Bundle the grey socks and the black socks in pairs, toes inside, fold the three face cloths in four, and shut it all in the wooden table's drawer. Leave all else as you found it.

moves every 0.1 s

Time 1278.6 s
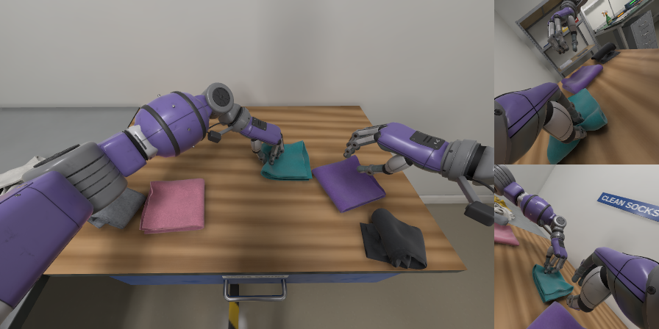C551 R557581316469588536443453567026t515526624i521567625m504568625r487567622e624522226 L514606341521598498403521509005t516469626i522451625m505449625r487453622e434562291 E500550

L495477499500499495500e487493500
L495475499499499493500
L494475499499499492500
L493477498499499493500
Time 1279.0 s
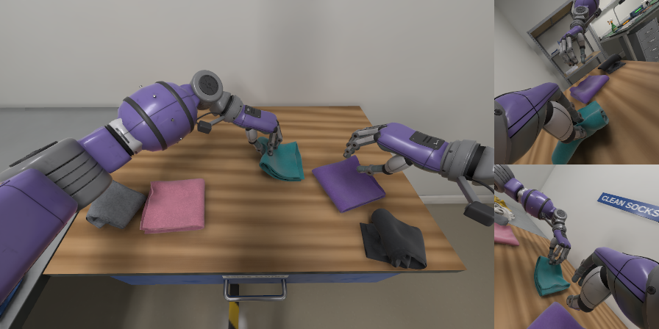C551 R557581316469588536443453567026t515526624i521567625m504568625r487567622e624523226 L512596340530595498405530508005t516469625i522450625m506449625r487453622e429560290 E500550

L492477497499499494500i496519491
L491477497500499495500m499510495
L489476497500499496500
L487477497499499497500
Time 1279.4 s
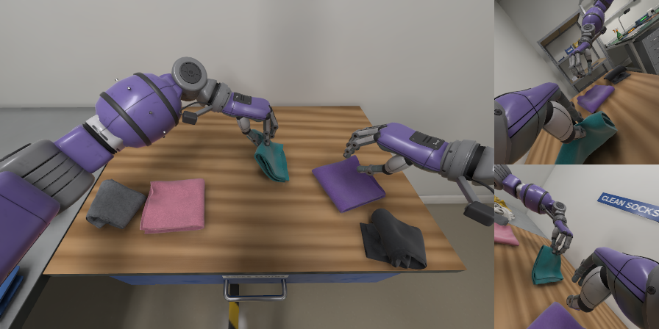C551 R557581316469588536443453567026t515526624i521567625m504568625r487567622e624523226 L509585339537593498407537506005t515469625i522450626m504449626r487453622e423559288 E500550

L484478497499499497500
L483481497500499497500e483493495
L483484497500499497500
L482487497499499497500
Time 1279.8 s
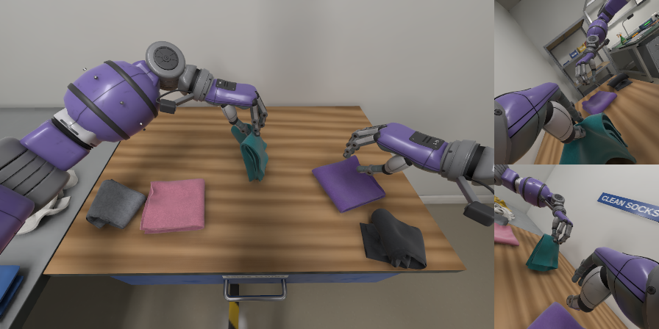C551 R557581316469588536443453567026t515526624i521567625m504568625r487567622e624523226 L502577338541591499409541504005t515468625i522449626m503448626r487453622e415557286 E500550

L481490497
L479490496500499500500
L477491496500498500500
L477493497
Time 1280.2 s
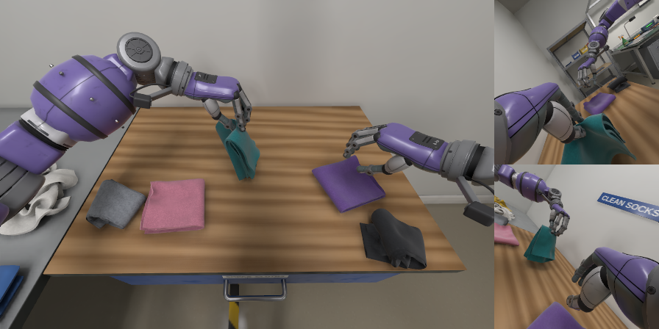C551 R557581316469588536443453567026t515526624i521567625m504568625r487567622e624523226 L492572336542591499409542502005t515468625i522449626m503448626r487453622e409556283 E500550

L478495497500499500500
L480497498
L484499498
L490500499
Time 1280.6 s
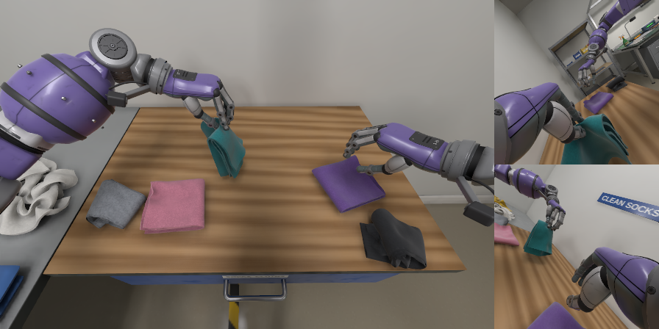C551 R557581316469588536443453567026t515526624i521567625m504568625r487567622e624523226 L484571335542591500409542501005t515468625i522449626m503448626r487453622e404555279 E500550

L496500499
hold
hold
hold
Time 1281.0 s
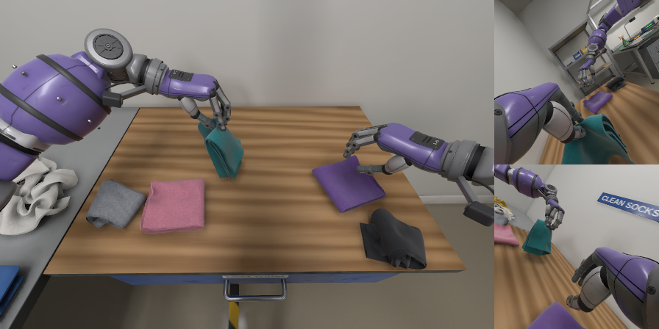C551 R557581316469588536443453567026t515526624i521567625m504568625r487567622e624523226 L483571335542591500409542501005t515468625i522449626m503448626r487453622e403555279 E500550

hold
hold
hold
hold
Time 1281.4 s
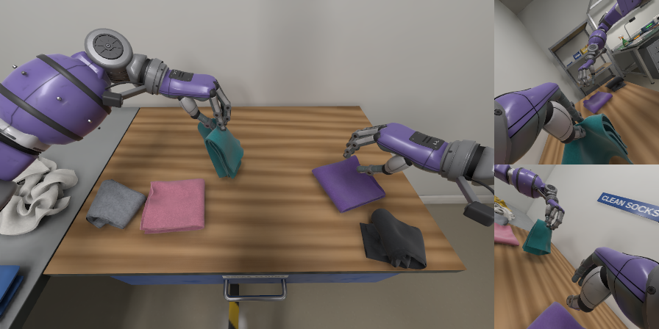C551 R557581316469588536443453567026t515526624i521567625m504568625r487567622e624523226 L483571335542591500409542501005t515468625i522449626m503448626r487453622e403555279 E500550

hold
hold
hold
hold
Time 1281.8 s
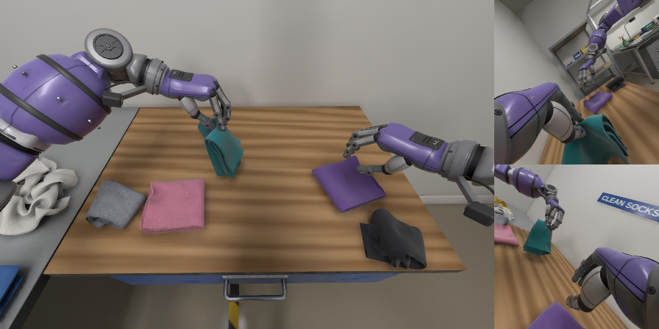C551 R557581316469588536443453567026t515526624i521567625m504568625r487567622e624523226 L483571335542591500409542501005t515468625i522449626m503448626r487453622e403555279 E500550

hold
hold
hold
hold
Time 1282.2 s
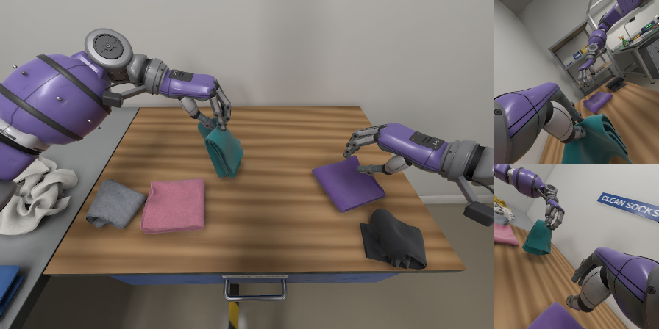C551 R557581316469588536443453567026t515526624i521567625m504568625r487567622e624523226 L483571335542591500409542501005t515468625i522449626m503448626r487453622e403555279 E500550

hold
hold
hold
hold
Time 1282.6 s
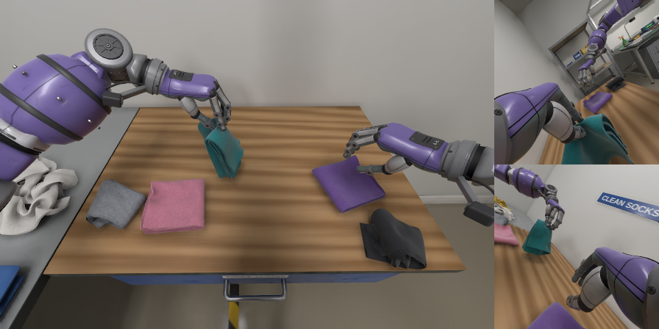C551 R557581316469588536443453567026t515526624i521567625m504568625r487567622e624523226 L483571335542591500409542501005t515468625i522449626m503448626r487453622e403555279 E500550

hold
hold
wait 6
B494500500
B481500500
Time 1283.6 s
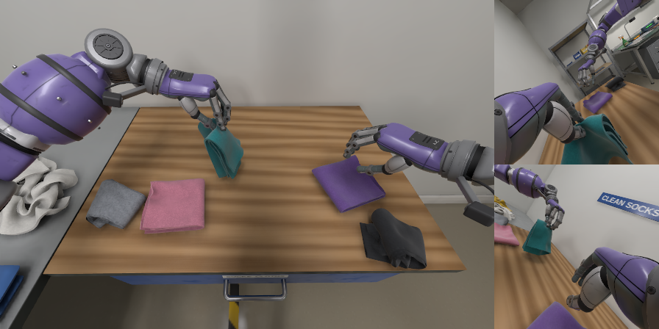C551 R557581316469588536443453567026t515526624i521567625m504568625r487567622e624523225 L483571335542591499409542501005t515468625i522449626m503448626r487453622e403555278 E500550

B467500500
B453500500
B445500500
L500499498500499500500 B442500500
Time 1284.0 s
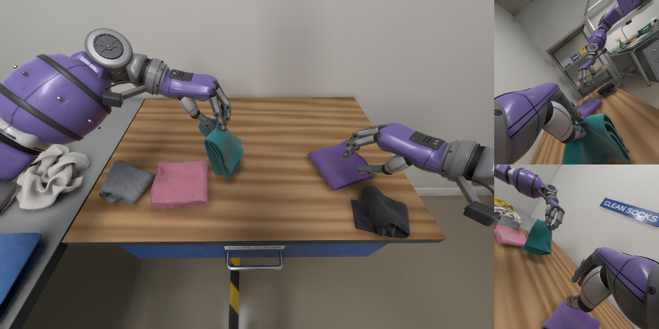C550 R558580313470588536443453567026t515526624i521567625m504568625r487567622e624521223 L484569332542591499409542502005t515468625i522449626m503448626r487453622e404554276 E500550

Le497497499 B444500500
B449500500
Lt504465486 B459500500
B471500500
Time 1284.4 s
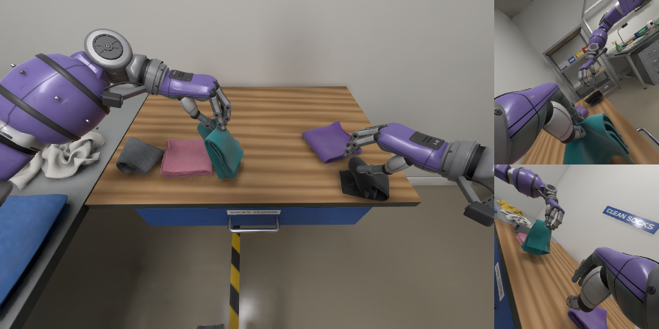C550 R559579318469588536443452567026t515526624i521567625m504568625r487567622e626521229 L485569336542591500409542500005t515468625i522449626m503448626r487453622e405553280 E500550

B487500500
hold
hold
hold
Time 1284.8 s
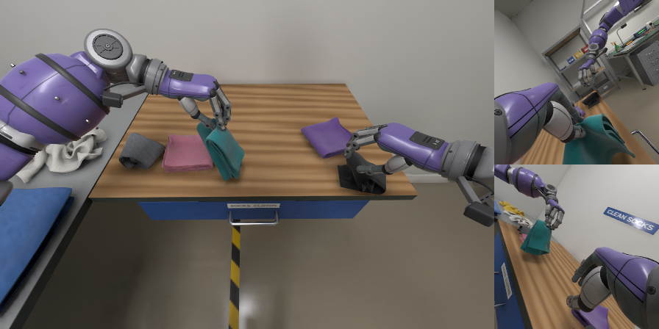C550 R560578322469588536442453567026t515526624i521567625m504568625r487567622e627519232 L485568339542591500409542499004t515468625i522449626m503448626r487453622e406551282 E500550

hold
hold
hold
hold
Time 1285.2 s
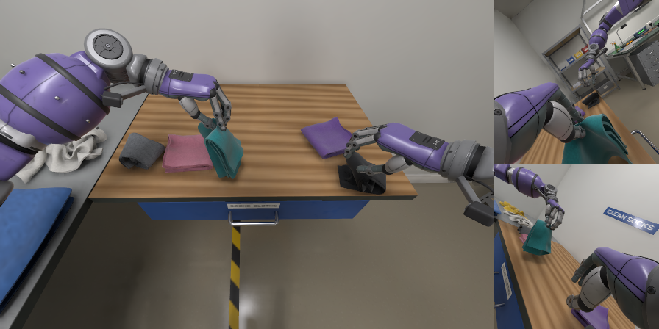C550 R560578321469588536442453567026t515526624i521567625m504568625r487567622e627519232 L485568339542591500409542499004t515468625i522449626m503448626r487453622e406551282 E500550

hold
hold
hold
hold
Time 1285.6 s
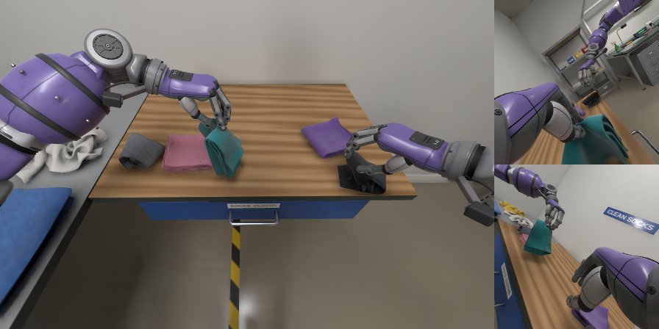C550 R560578321469588536442453567026t515526624i521567625m504568625r487567622e627519232 L485567339542591500409542499004t515468625i522449626m503448626r487453622e406551282 E500550

hold
hold
hold
hold
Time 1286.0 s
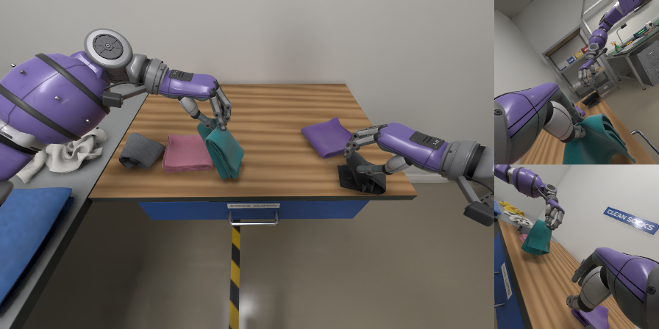C550 R560578321469588536442453567026t515526624i521567625m504568625r487567622e627519232 L485567339542591500409542499004t515468625i522449626m503448626r487453622e406551282 E500550

hold
hold
hold
hold
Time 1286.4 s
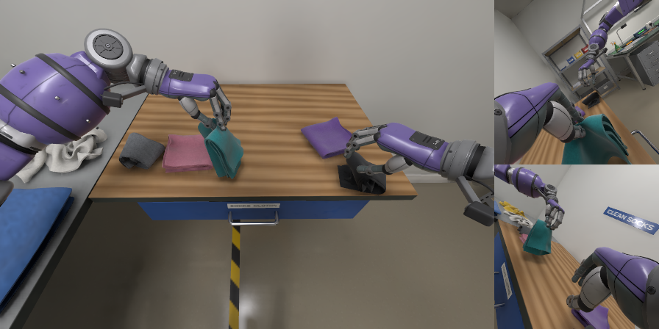C550 R560578321469588536442453567026t515526624i521567625m504568625r487567622e627519232 L485567339542591500409542499004t515468625i522449626m503448626r487453622e406551282 E500550

hold
hold
hold
R499501499
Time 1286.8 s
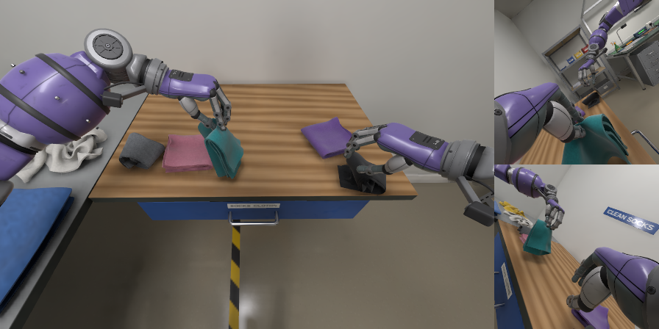C550 R560578321469588536442453567026t515526624i521567625m504568625r487567622e627519232 L485567339542591500409542499004t515468625i522449626m503448626r487453622e406551282 E500550

R498504498499499500500
R496508496499498500500
R493512494499497500500
R491515491498496500500
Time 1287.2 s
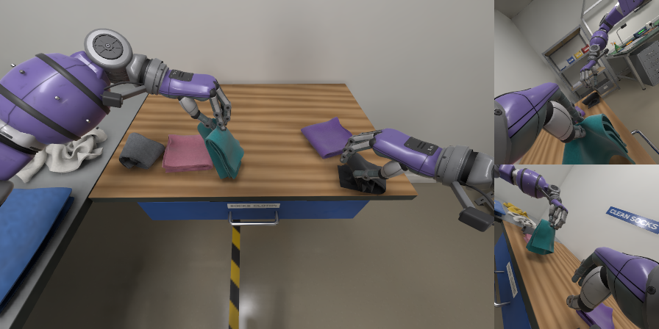C550 R558581319468588534441453566026t515526624i521567625m504568625r487567622e628522232 L485567339542591500409542499004t515468625i522449626m503448626r487453622e406551282 E500550

R488518488497495500500
R487521486496495499500
R485525484496494499500
R484528483496494499500
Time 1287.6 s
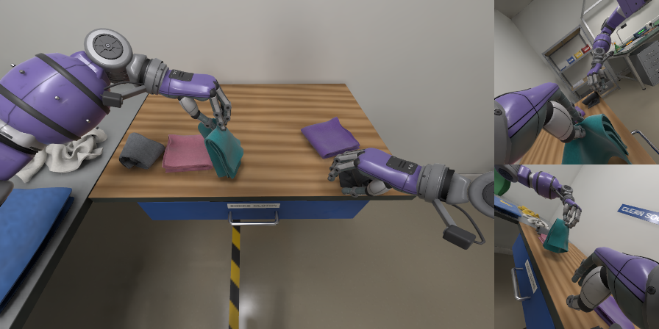C550 R552590313466590527435457563026t515526624i521567625m504568625r487567622e628529233 L485567339542591500409542499004t515468625i522449626m503448626r487453622e406551282 E500550

R482530481496494499500
R481531479496494499500
R480532477495494498500
R480532476496494497500
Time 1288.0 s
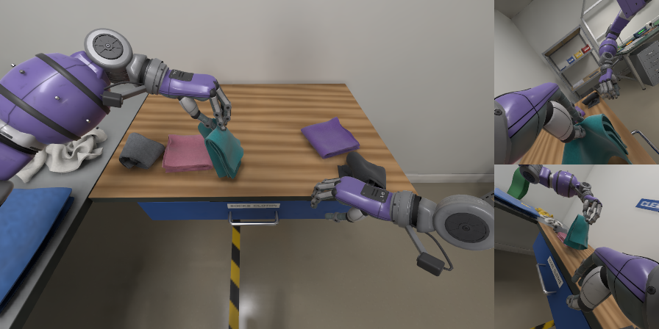C550 R544604304466592518429463559026t515526624i521567625m504568625r487567622e626543232 L485567339542591500409542499004t515468625i522449626m503448626r487453622e406551282 E500550

R479532476497495497500
R478532477497497497500
R477530477497498497500
R477529478498499496500e486533491
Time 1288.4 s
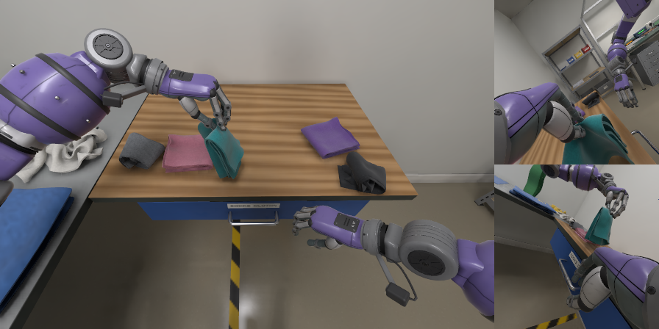C550 R534618293469595511424469557026t515526624i521567625m504568625r487567622e621557229 L485567339542591500409542499004t515468625i522449626m503448626r487453622e406551282 E500550

R477526481499501496500e485531490
R476524483500502496500e482532487
R477521485502504496500e480532484
R477517488503506497500e478530482
